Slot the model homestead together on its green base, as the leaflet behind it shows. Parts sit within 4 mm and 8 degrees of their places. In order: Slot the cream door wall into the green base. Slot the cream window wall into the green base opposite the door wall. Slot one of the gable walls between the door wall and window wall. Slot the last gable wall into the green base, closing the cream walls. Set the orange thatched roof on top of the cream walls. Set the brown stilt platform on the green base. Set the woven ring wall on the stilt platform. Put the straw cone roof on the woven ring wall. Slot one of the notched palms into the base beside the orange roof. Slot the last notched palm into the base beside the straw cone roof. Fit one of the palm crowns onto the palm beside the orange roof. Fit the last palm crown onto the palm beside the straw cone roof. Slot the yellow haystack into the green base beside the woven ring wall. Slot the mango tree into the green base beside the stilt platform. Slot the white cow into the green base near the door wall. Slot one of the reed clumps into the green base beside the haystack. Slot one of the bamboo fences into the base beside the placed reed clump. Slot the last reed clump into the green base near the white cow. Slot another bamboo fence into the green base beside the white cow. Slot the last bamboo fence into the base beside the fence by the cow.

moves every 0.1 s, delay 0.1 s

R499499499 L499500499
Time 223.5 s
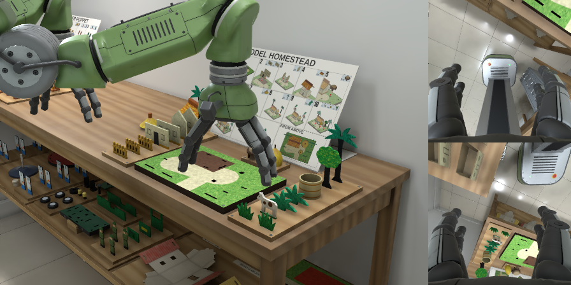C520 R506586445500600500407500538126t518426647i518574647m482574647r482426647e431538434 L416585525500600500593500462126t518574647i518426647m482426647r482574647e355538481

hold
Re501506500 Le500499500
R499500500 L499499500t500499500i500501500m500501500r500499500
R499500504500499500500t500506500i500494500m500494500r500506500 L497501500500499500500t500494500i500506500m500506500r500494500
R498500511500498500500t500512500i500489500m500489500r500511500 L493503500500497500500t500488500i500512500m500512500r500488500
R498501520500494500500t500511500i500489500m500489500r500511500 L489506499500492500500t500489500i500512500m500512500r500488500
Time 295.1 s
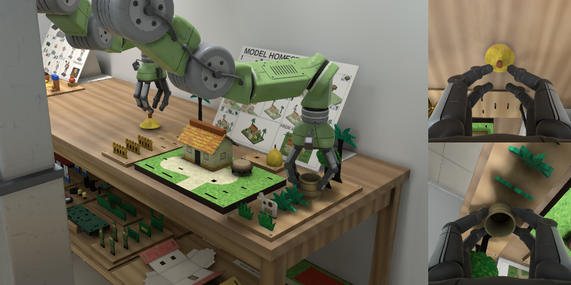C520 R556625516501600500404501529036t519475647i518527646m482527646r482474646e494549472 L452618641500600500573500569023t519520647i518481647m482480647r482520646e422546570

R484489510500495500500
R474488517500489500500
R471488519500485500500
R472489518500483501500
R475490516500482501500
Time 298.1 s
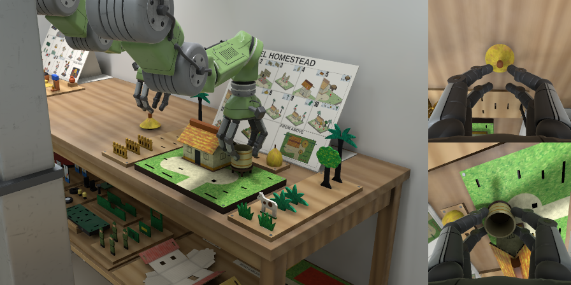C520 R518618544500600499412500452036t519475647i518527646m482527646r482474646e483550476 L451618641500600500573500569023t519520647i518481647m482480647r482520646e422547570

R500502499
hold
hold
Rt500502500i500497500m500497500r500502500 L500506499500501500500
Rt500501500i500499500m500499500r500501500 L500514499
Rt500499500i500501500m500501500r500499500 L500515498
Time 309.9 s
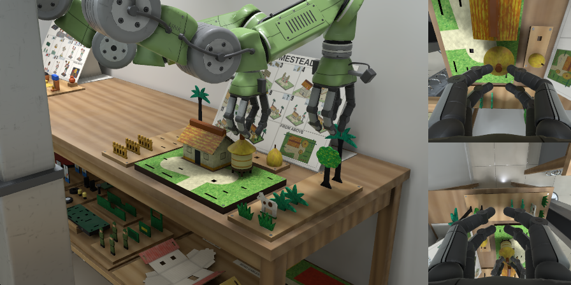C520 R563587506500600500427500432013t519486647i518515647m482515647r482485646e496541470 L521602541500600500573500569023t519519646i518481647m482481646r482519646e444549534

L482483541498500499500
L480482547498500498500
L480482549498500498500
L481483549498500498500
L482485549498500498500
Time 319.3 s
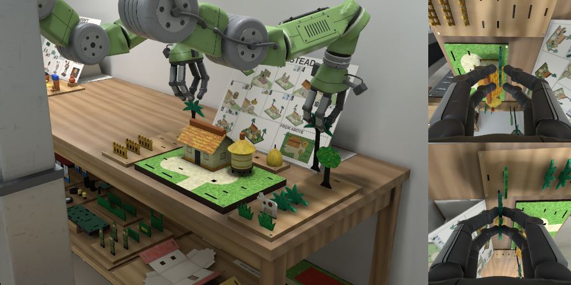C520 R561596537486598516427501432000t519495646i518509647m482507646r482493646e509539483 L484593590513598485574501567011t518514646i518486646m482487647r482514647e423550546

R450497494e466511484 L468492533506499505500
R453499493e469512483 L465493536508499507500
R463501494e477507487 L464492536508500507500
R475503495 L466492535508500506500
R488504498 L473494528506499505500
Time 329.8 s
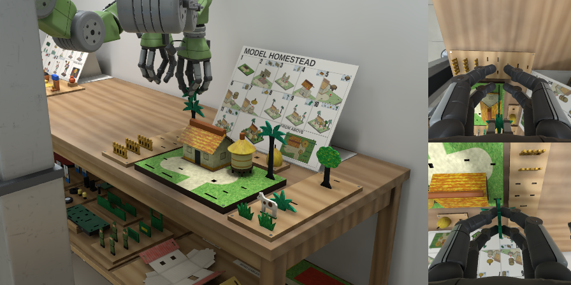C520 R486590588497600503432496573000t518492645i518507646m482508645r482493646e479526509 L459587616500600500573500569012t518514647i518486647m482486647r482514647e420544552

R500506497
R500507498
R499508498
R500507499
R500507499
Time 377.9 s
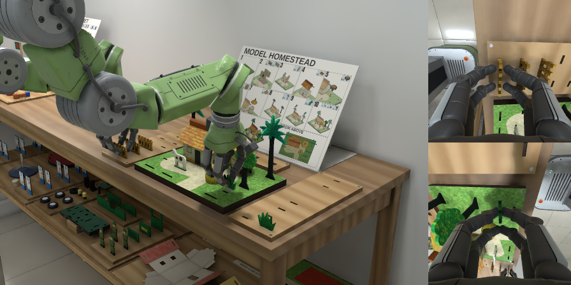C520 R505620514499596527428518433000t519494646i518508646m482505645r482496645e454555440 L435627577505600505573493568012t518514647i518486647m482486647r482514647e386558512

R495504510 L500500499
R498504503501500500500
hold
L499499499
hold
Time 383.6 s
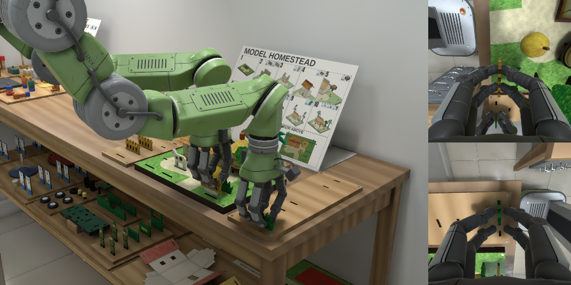C520 R525629481500600500427500431012t519486646i518514647m482514646r482486647e459557441 L499621511502600502573497568000t518507645i518492646m482492646r482507646e421552509

R498499501 L498499501
L497499501
R498499501
hold
hold
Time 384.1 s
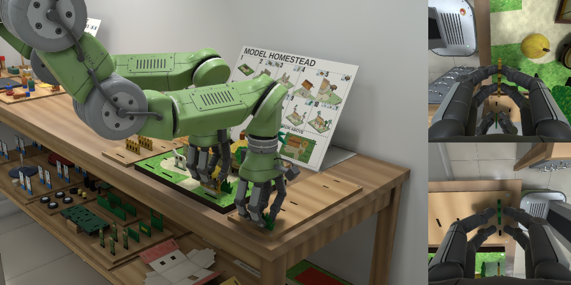C520 R524628481500600500427500431012t519486646i518514647m482514646r482486647e459557441 L498621511502600502573497568000t518507645i518492646m482492646r482507646e420552509

hold
L498500499502500498500
L497500498505500495500
L496500498506500494500
L496500498505500494500
L497502498503500496500
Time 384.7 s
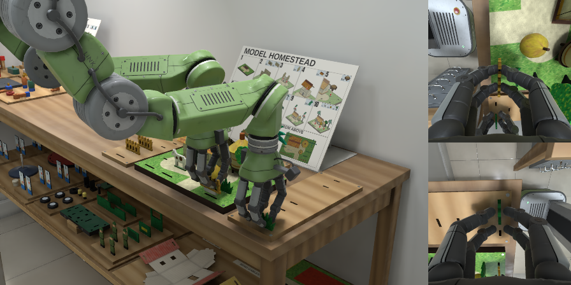C520 R524629481500600500427500431012t519486646i518514647m482514646r482486647e458557441 L498621511508599507573489568000t518507645i518492646m482492646r482507646e416554508

L498504500
L499504500
L499503500
L499503500
L498504500
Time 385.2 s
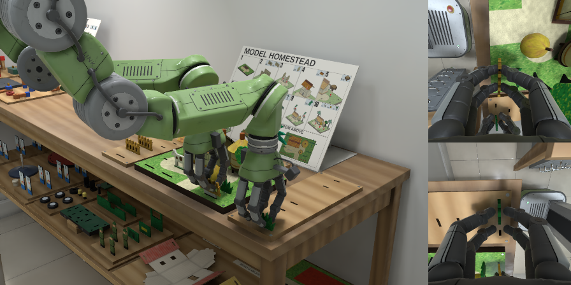C520 R524629481500600500427500431012t519486646i518514647m482514646r482486647e459557441 L498623510511599510572485568000t518507645i518492646m482492646r482507646e414555508

L499503501
L500504502
L500505502
L500504502
L500503502t500478487m500535476
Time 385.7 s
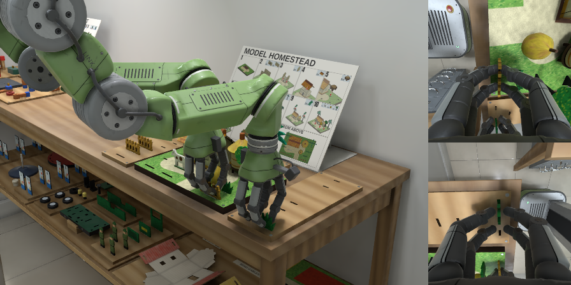C520 R524628481500600500427500431012t519486646i518514647m482514646r482486647e459557441 L498625511511599510572485568000t518507645i518492646m482492646r482507646e415555508

hold
hold
hold
Rt500501500i500496499m500498500r500503500 L499501501t500483491i500527484m500528483r500473483
Rt500504500i500494499m500495500r500505500 Lt500494498i500510496m500510496r500490496
Rt500504501i500494500r500505500 Lt500501500i500499500m500499500r500501500
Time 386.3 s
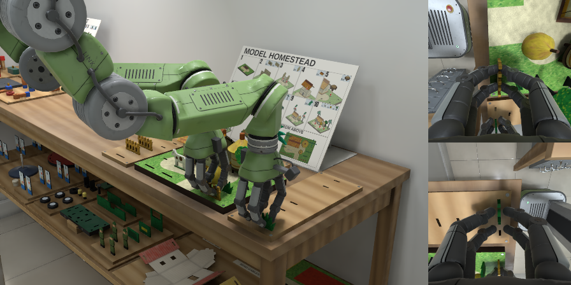C520 R524628481500600500427500431010t519486646i518513647m482513646r482487647e459557441 L498626511511599510572485568000t518507646i518492646m482492646r482507646e415555508

Rt500504501i500495500m500495500r500505500
Rt500504500i500495500m500495500r500505500 Lt500501499i500498500m500498500r500501499
Rt500501500i500499500m500495500r500505500 Lt500502500i500498500m500498500r500501500
Rt500505498i500493497m500494498r500506498 Lt500503500i500497500m500497500r500503500
Rt500515493i500478489m500481490r500519489
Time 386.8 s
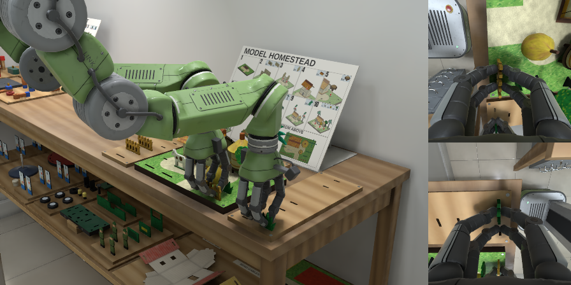C520 R524628481500600500427500431003t519490647i518509647m482507647r482493647e459557441 L498626511511599510572485568005t518510646i518489646m482489646r482510646e415555508

Rt500524486i500467478m500469479r500531478 Lr500504500
Rt500526484i500464475m500466476r500534475 Lt500502500i500499500m500499500
Rt500526484i500464474 Li500499500m500499500
Ri500464475r500533477 Lm500499500
hold
Li500499500
L499498500
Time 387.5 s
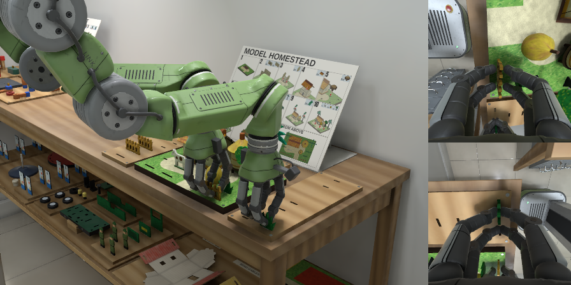C520 R524628481500600500427500431000t519492646i518507646m482505645r482496645e459557441 L498626511511599510572485568011t518514646i518486646m482486646r482514647e415555508

L499491499t500501500
R499498500 L497484501m500499500
R499492500 L491482508
R498487501500501500500 L482485517
R492486511 L473484527499500501500
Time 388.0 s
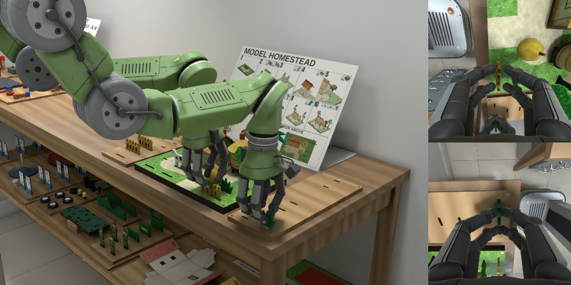C520 R524627481500600500427500432000t519492646i518507646m482505645r482496645e458556441 L496620513511599510572485568013t518514646i518486646m482486646r482514647e413555508

R484488522 L467481536
R477488533 L464480540499500502500
R473487541 L464480541499500502500
R470486544 L465481542499500502500
R470486544 L467482543498500503500
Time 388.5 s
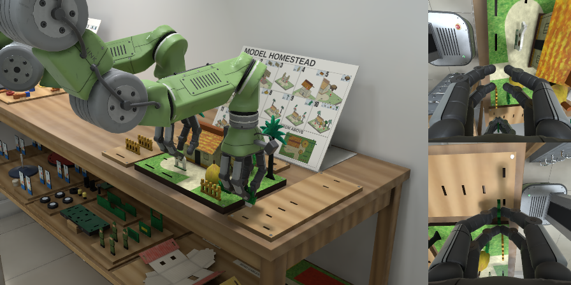C520 R514620497501600500427500432000t519492646i518507646m482505645r482496645e458555443 L479610533510599507573488568013t518514646i518486646m482485646r482514647e399556512

R470486543 L468482544498500503500
R470487543 L469482545499500503500
R469487543 L470483546499500504500
R468488543 L470484547498500504500
R467489542 L471484548498500503500
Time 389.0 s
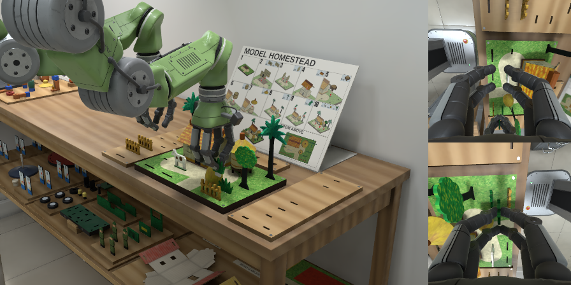C520 R498613520501600500427500432000t519492646i518507646m482505645r482496645e460552452 L462601557505600503573494568013t518514646i518486646m482485646r482514647e394553515

R467491541 L472484548499500503500
R467493542 L471483547
R467494542 L470483546499499502500
R468495543 L470483544499500502500
R470497544 L471483542500500502500
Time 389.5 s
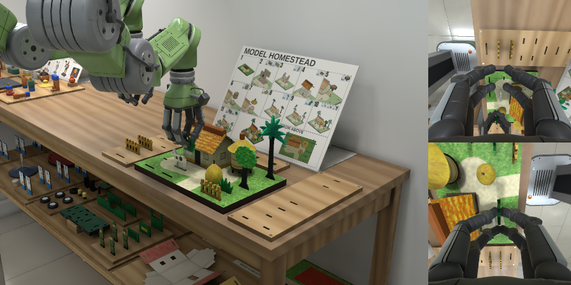C520 R480609543501600499427500432000t519492646i518507646m482505645r482496645e460547467 L446592582501600500573499569013t518514646i518486646m482485646r482514647e396548523

R471500544 L476486532
R473504544 L484489522
R477513538 L492495510
R483522530
R490526518 L500499497
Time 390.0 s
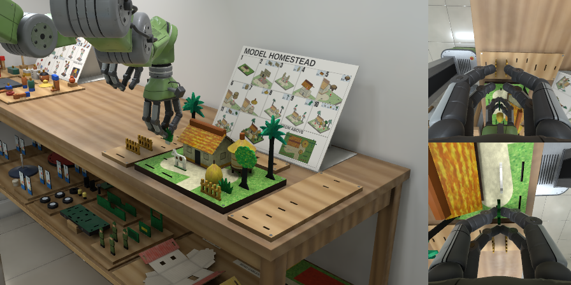C520 R466613566500600499427500432000t519492646i518507646m482505645r482496645e458538489 L437587595500600500573500568013t518514646i518486646m482485646r482514647e398543531

R496524508
R500517500
R501509498
hold
L500499499
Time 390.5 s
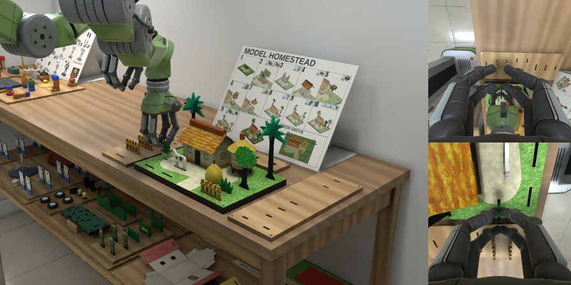C520 R464622570500600500427500432000t519492646i518507646m482505645r482496645e457535497 L437587595500600500573500568013t518514646i518486646m482485646r482514647e397543531

hold
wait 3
R501499498
R501499497 L501499497
hold
hold
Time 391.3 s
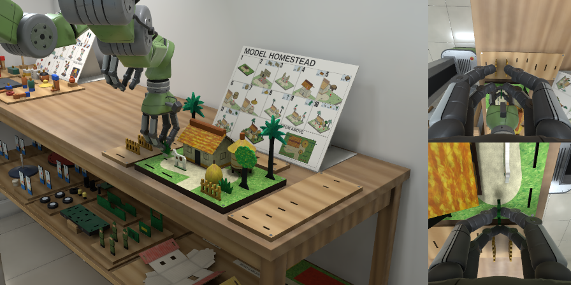C520 R464623570500600500427500432000t519492646i518507646m482505645r482496645e457536497 L437587595500600500573500568013t518514646i518486646m482485646r482514647e398543531

hold
R500500499500499500500
R500502498500498500500
R500503498
R499503498
R499503498
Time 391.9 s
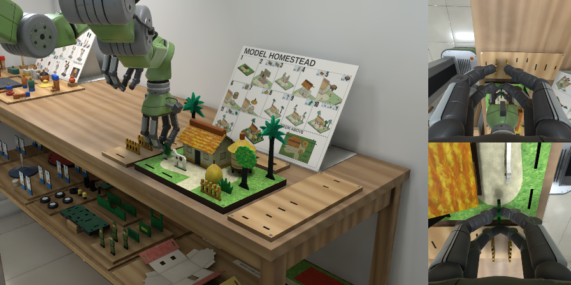C520 R464624570500600500428500431000t519492646i518507646m482505645r482496645e457536497 L437587595500600500573500568013t518514646i518486646m482485646r482514647e398543531

R500503498
R500503499 L500499498
R500503499
R500504498
R500504498
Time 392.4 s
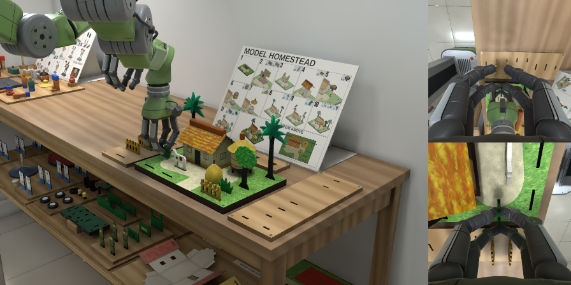C520 R464626570500600500428500431000t519492646i518507646m482505645r482496645e457535498 L437587595500600500573500568013t518514646i518486646m482485646r482514647e397543531

hold
R500500498
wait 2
Rt500513494i500479489m500482490r500518490
Rt500501500i500499500m500499500r500501500
Rt500499500i500501500m500501500r500499500
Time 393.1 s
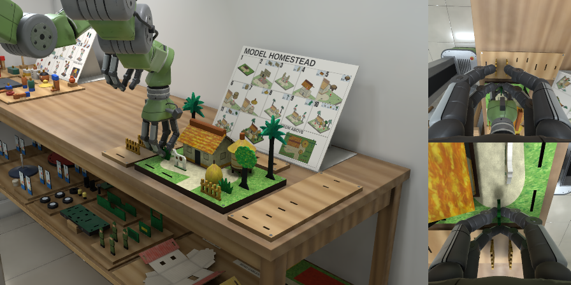C520 R464627570500600500428500431000t519492646i518507646m482506646r482495645e457535498 L437587595500600500573500568013t518514646i518486646m482485646r482514647e398543531

Rt500499500i500501500m500501500r500499500
Rt500498499i500501499m500501499r500499499
Rt500498499i500502499m500502499r500498499
R500499499t500495500i500506500m500505500r500494500
Ri500505500m500505501r500494501
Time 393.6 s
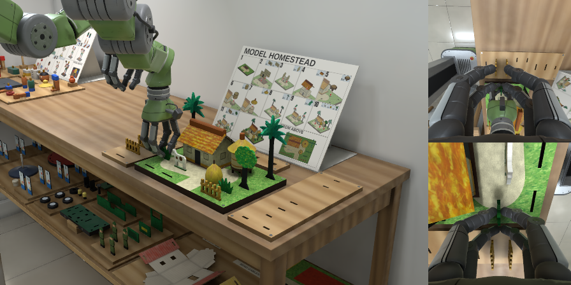C520 R464627570500600500428500431006t519489646i518510646m482509645r482492645e457535498 L437587595500600500573500568013t518514646i518486646m482485646r482514647e398543531

Rt500498500m500505501r500495501
Ri500501500r500497501
R500493498
R500484498
R502473496r500499500 L501503497
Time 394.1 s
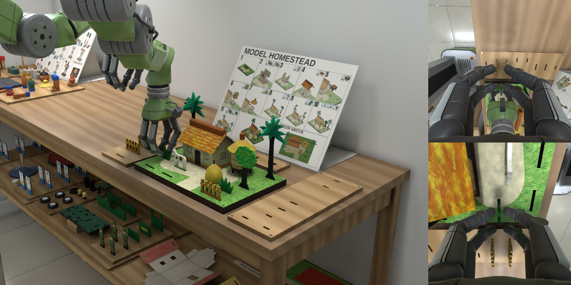C520 R464625570500600500428500431013t519486646i518514646m482514646r482486647e457536498 L437587595500600500573500568013t518514646i518486646m482485646r482514647e398543531

R505463492t500500501 L502510495
R513460482 L503521491501500499500
R523466471 L505534487
R530475462 L506542484502500498500
R534482458e509514466 L507546483503500497500e495511490
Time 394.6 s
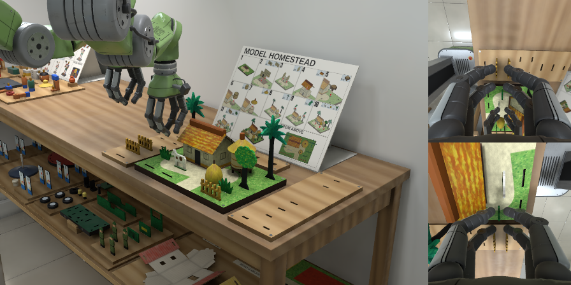C520 R472608561500600501428501431013t519486647i518514646m482514646r482486647e459539486 L439599591501600501573499568013t518514646i518486646m482485646r482514647e396548528

R536488457e506508482 L507546484503500497500e491516483
R537491456e508509469 L506543485503500497500e495512491
R538492456 L504536488
R538491457 L503526492
R538490457 L501520495501500499500
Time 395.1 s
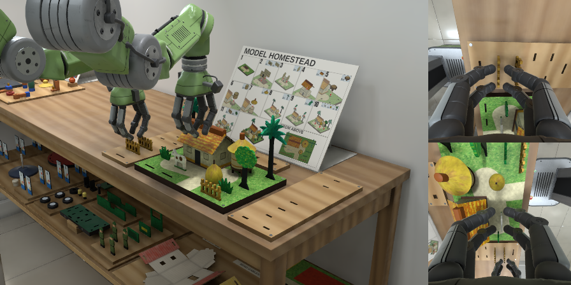C520 R491601539500600501428501431013t519486647i518514646m482514646r482486647e463545468 L443621584504600504573494568013t518514646i518486646m482485646r482514647e393554521

R537489458 L500514498
R538489458 L500509499
R538488458 Le499505499
R538487458499501500500 L499501499
R538487459
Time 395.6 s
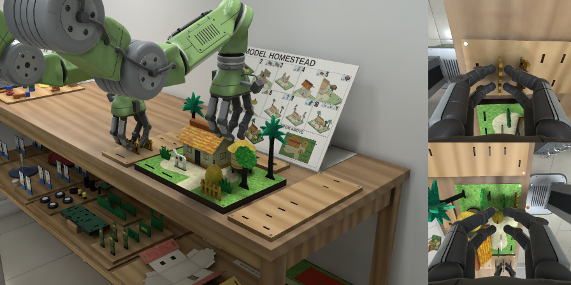C520 R511595517500600501428500431013t519486647i518514646m482514646r482486647e465546456 L443627584505600504573493568013t518514646i518486646m482485646r482514647e393556520

R537488459
R537489459
R537489458
R536489459
R531491464
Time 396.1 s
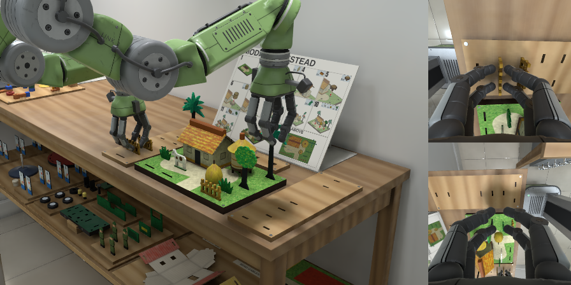C520 R532589495499600500427500431013t519486647i518514646m482514646r482486647e470544451 L443627583505600505573493568013t518514646i518486646m482485646r482514647e392557520

R522493474
R513496484
R505498493
hold
hold
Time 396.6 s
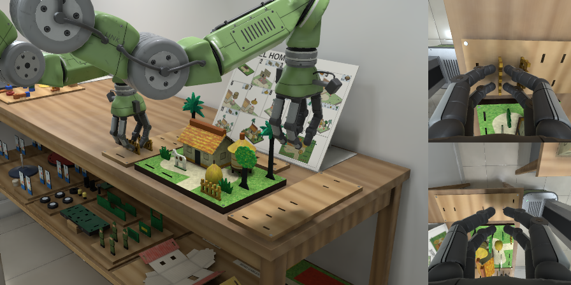C520 R541587485500600500427500431013t519486647i518514646m482514646r482486647e475543450 L443627583505600505573493568013t518514646i518486646m482485646r482514647e392557520

hold
hold
R499500500 L499499500
R498500501
L499500501
L499500500
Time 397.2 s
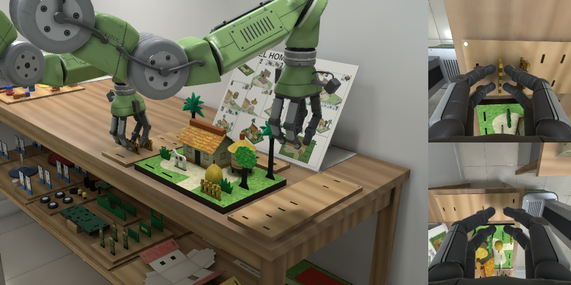C520 R540587485500600500427500431013t519486647i518514646m482514646r482486647e475543450 L443627584505600505573493568013t518514646i518486646m482485646r482514647e392557520

hold
hold
Lt500497500i500504500m500504500r500495500
hold
Lt500497501i500504500m500504500r500495500
Lt500497501i500504500m500504500r500495500
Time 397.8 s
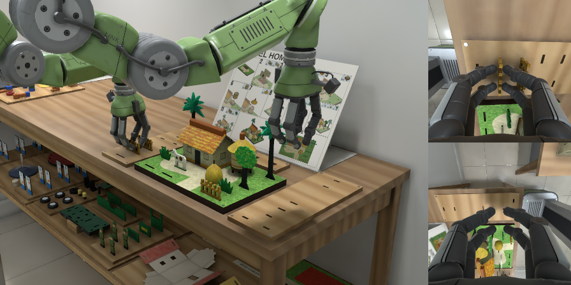C520 R540587486500600500427500431013t519486647i518514646m482514646r482486647e475543450 L443627584505600505573493568007t518512646i518489646m482488646r482510647e392557520

Lt500496500i500504500m500504500r500495500
L500498500t500495500i500504500m500505500r500499500
L499493500t500497500i500499500m500499500r500500499
L500488498t500491495i500514493m500514493r500484492
L504489490t500482489i500528483m500527483r500470482
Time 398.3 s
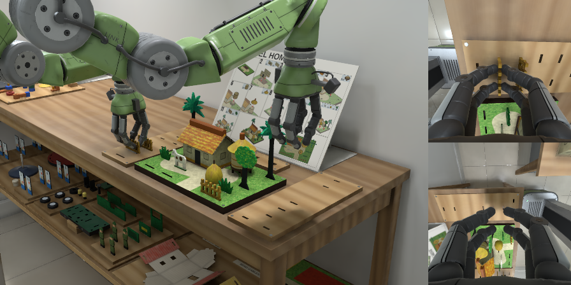C520 R540587486500600500427500431013t519486647i518514646m482514646r482486647e475543450 L443626584505600505573493568003t518509647i518490647m482490647r482509647e392556520

L510491480t500475484i500537474m500536475r500462474
L515490470t500476485i500535476m500536476r500464475
L519490461499500501500t500477486i500535477m500535477r500465476
L523491457
L525493457498500501500
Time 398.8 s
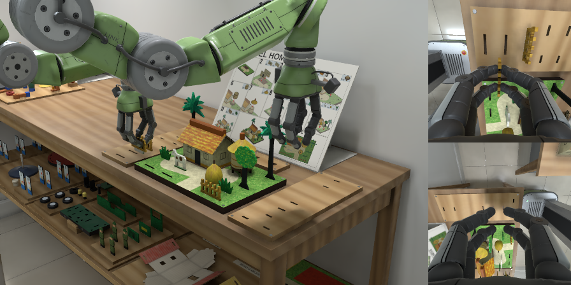C520 R540587485500600500427500431013t519486647i518514646m482514646r482486647e475543450 L451620569504600505573494568000t518506645i518492645m482492646r482506646e391556516

L527496458
L529499459498500501500
L528501460
L527502463
L520503471
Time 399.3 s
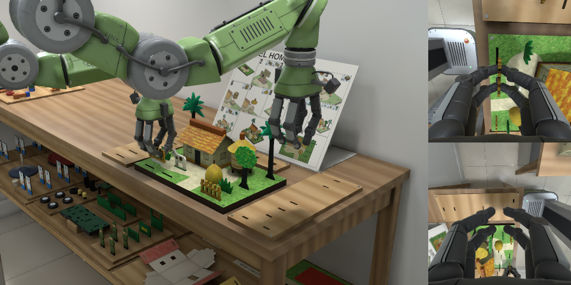C520 R540587486500600500427500431013t519486647i518514646m482514646r482486647e475543450 L466619547502600503573497568000t518506645i518492645m482492646r482506646e393556514

L513503481
L506504491499500500500
L502504497
hold
hold
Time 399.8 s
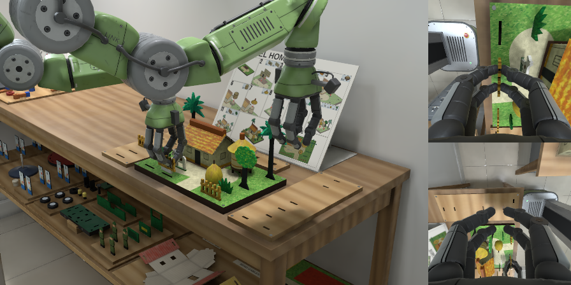C520 R540587485500600500427500431013t519486647i518514646m482514646r482486647e475543450 L471621540502600502573497568000t518506645i518492645m482492646r482506646e397556514

hold
L499502500499500500500
L499504501
L499504501
L500503500
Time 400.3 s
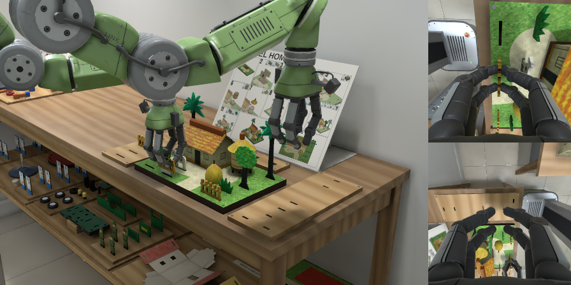C520 R540587485500600500427500431013t519486647i518514646m482514646r482486647e475543450 L471622541501600501573498568000t518506645i518492645m482492646r482506646e397556514

L500503500
L499503500
L499503499
L499504499
L499505500
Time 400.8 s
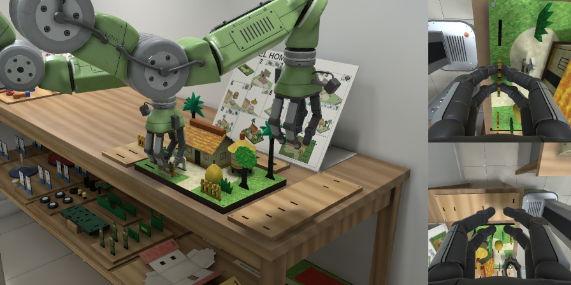C520 R540587485500600500427500431013t519486647i518514646m482514646r482486647e475543450 L471624541502600501573498568000t518506645i518492645m482492646r482506646e397557514

L499505500
hold
hold
Lt500482490i500528484m500528484r500473484
Lt500494497i500510496m500510496r500490496
Lt500501500i500499500m500499500r500501500
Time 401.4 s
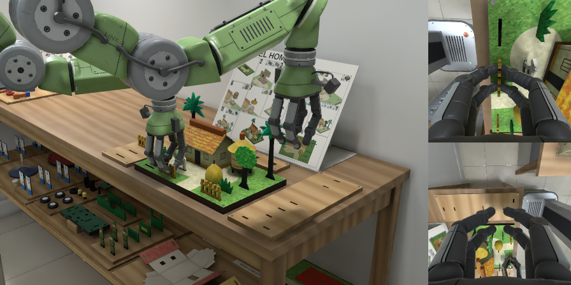C520 R540587485500600500427500431013t519486647i518514646m482514646r482486647e475543450 L471626541502600501573498568000t518507645i518492645m482492646r482506646e398557514

Lt500501500i500499500m500499500
Lt500501500i500499500m500499500r500501500
Lt500502500i500499500m500498500r500502500
Lt500503500i500497500m500497500r500503500
Li500497499
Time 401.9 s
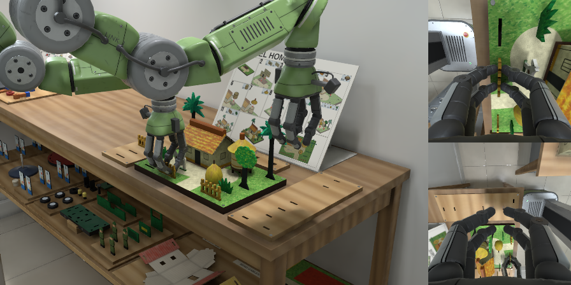C520 R540587485500600500427500431013t519486647i518514646m482514646r482486647e475543450 L471626541502600501573498568004t518509646i518489646m482489646r482509646e398557514

Lt500502500i500498500m500499500r500503500
Lt500502500m500499500r500503500
L499498500i500499501
L499491500t500502500r500502500
L498482501m500499500
